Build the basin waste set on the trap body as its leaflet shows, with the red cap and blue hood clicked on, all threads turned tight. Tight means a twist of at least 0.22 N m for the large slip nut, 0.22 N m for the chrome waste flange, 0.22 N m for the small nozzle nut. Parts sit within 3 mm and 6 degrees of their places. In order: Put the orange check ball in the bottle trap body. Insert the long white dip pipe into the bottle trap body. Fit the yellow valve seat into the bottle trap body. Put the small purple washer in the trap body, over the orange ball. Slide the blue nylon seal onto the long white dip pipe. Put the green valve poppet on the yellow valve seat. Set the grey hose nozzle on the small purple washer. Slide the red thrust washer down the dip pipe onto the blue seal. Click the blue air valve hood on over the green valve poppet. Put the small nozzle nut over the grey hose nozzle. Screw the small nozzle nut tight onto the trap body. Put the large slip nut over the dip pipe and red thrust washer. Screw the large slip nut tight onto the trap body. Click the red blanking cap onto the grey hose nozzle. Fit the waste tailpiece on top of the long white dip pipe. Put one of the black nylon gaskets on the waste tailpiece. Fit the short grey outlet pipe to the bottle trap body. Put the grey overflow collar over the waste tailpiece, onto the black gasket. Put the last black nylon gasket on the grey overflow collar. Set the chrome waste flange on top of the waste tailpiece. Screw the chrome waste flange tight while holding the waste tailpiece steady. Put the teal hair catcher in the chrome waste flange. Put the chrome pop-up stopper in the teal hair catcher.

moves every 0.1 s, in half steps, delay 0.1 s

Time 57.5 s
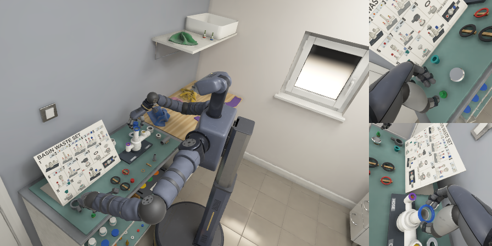C535 R453724550500600499411500454038t516520625i524573625m506573625r490541560l478540555e531710604 L420757422500600500561500421027t515474624i524433625m506432625r490460566l478461559e494671369

hold
R500506500
R498510501
R498512501
R500510500
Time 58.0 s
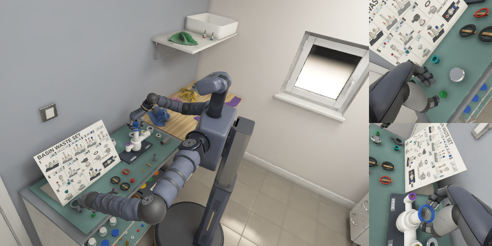C535 R452725550500600500411500454038t516520625i524573625m506573625r490541560l478540555e532711604 L420757422500600500561500421027t515474624i524433625m506432625r490460566l478461559e494671369

R500512500t500506499
R500512500
R500508500
hold
hold
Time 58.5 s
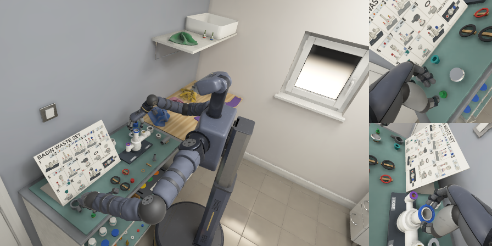C535 R452728550500600500411500454038t515520625i524573626m506573625r490541560l478540555e533712603 L420757422500600500561500421027t515474624i524433625m506432625r490460566l478461559e494671369

R500516500 L500522500
R500532500 L500542500t500499500
R501540502 L500546500t500495499i500502500m500502499r500500499l501500499
R501538502 L500538500t500498500m500503500r500500501l501500500
R502538499 L502528499t500497500i500501500m500502500r500499500
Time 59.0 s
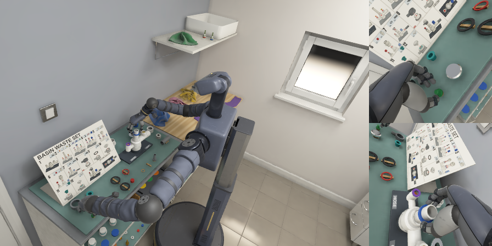C535 R452735550500600500411500454038t515520625i524573625m506573625r490541560l478540555e535715603 L420766422500600500561500421022t515471624i524434625m506434625r490460565l479461559e491674371

R502536499 L500516500i500502500m500502500r500500501
R500526500 L500508500500500500500t500496500i500504500m500505500
R500514500t500504499i499497499 Li500504500
Rt500501500i500499500m500499500 Lt500496500i500504500m500504500
R500500500500502500500t500499500i500501500m500501500 Lt500497500i500504500m500505500
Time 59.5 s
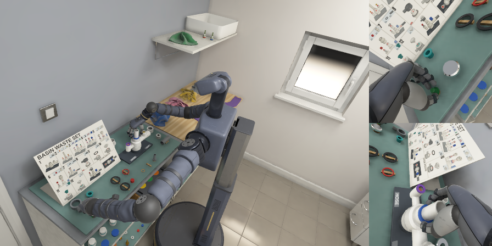C535 R452741550500600500411500454039t515519625i524573625m506573625r490541560l478540555e537718602 L420769422500600500561500421014t515467624i524438625m506439625r490460566l479461559e490675371

R500500500500504500500t500498500i500502500m500502500 Lt500497500i500504500
R500498500t500497500i500504500m500504500 Lt500496500i500505500m500505500
R500482500t500496500i500505500m500505500 Li500505500m500505500
R500460500t500495500i500506500m500505500r500500502l500500502 Lt500501500i500505500m501500500
R500438500t500497500i500504500l501498503 Li500505500m500499500
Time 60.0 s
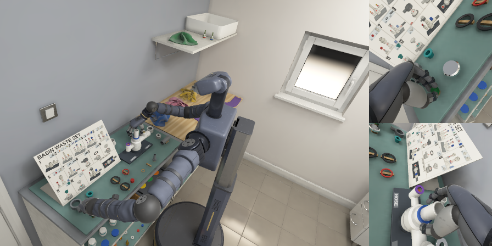C535 R452737550500600500410500456049t515515625i524579625m506579625r490541561l478540555e536716602 L420769422500600500561500421006t515465625i524445626m506444626r490460566l479461559e490674371

R503426501i500502500 Lt500496499i499501500m500502499
R505426506500502500500r500500502l501499503 Lt500492498i499500499m500504499r500500498l500500498
R513438514500504500500t500506500i500496500m500496500r500499504 Lr500500497
R529462531500506500500i500490500m500495500 Lt500494499i500501499r500500497l500500497
R547486545500506500500i500495500m500495500l500500501 Lt500495499r500500497
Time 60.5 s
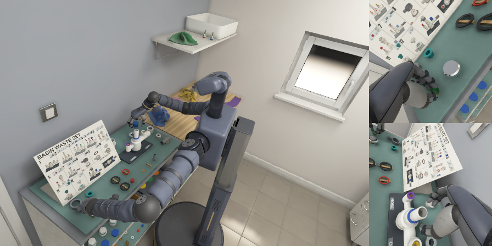C535 R455720553500600500409500458044t515517625i524576626m506577625r490540566l479539559e534710606 L420769422500600500561500421005t516464624i524445625m507444626r490460564l479461557e490674371

R566510558499510498500t500504500i500494500m500495500 Ll500499498
R578530565499512498500t500504500m500495500 Lr500499498
R585544567500514500500t500502500i500498500m500499500
R588550563500516500500t500505499i499497499m500498499r500500498l500501498
R588554559502516499500t500502500i500498500m500499500r499500500l500501500
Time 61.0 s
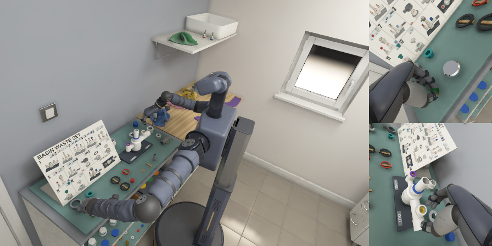C535 R476729570499600500405499470034t515522625i524570625m506572625r490540566l479539559e563710617 L420769422500600500561500421005t516464625i524445625m507444626r490459561l479460555e490674371

R587556555502514499500t500505499i500497500m500497500r500500498l500500498
R576556547499510498500t500501500i500501500m500500501r500500501l500500501
R563552537499508498500t500499500
R545546526500506500500i500502500
R529538515500504500500
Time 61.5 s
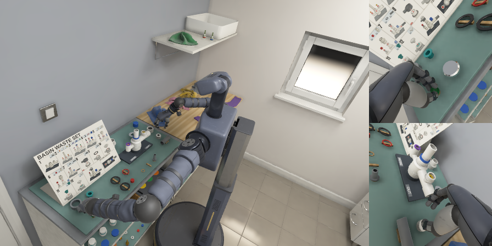C535 R495743582500600500402500479031t515524624i524570625m506571626r490540566l478539559e591699622 L420769422500600500561500421005t516464625i524445625m507444626r490459561l479460555e490675371

R515522509
Lm499505498l500500499
Rm500499500
Lr500499499
hold
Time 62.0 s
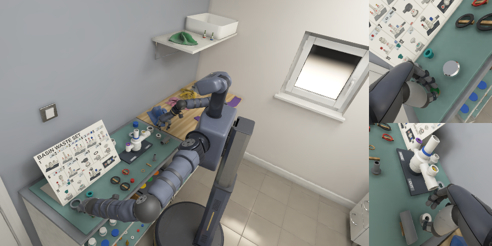C535 R497746583500600500402500480032t515524624i524570625m506570626r490540566l478539560e594697622 L420769422500600500561500421004t516464625i524445625m506444626r490459561l479460555e490674371

hold
hold
hold
hold
L501490497t500493498r499500499
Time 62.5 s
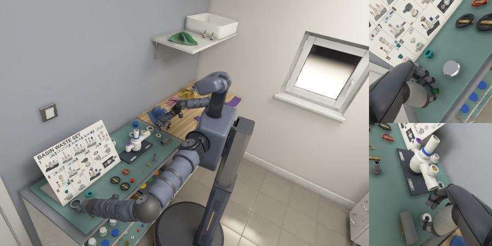C535 R497746583500600500402500480032t515524624i524570625m506570626r490540566l478539560e594697622 L420769422500600500561500421004t516464625i524445625m506444626r490458560l479460554e490674371

L501478497i499502499m500505497r499500498l500499499
L501466502l500499498
L502456508500502500500t500493498r500499498
L506446523
L514440544499502498500
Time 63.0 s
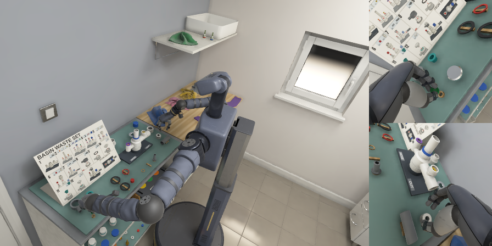C535 R497746583500600500402500480032t515524624i524570625m506570626r490540566l478539560e594697622 L421760423500600500560500420004t516464625i523445625m506444625r490458558l478459553e493672370

L521436570499504498500
L528432590500504500500
L533436606502504499500
L534440614502506499500
L535446616500506500500e454506525
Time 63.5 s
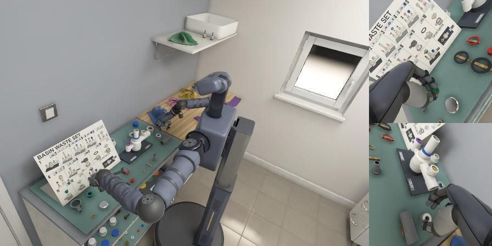C535 R497746583500600500402500480032t515524624i524570625m506570626r490540566l478539560e594697622 L428741449500600500557500418004t516464625i523445625m506444625r490457558l478459552e491671370

L536450618500506500500e443504535
L535454620502506499500e433502546
L538458621502506499500
L538460621500506500500
L538462621500506500500
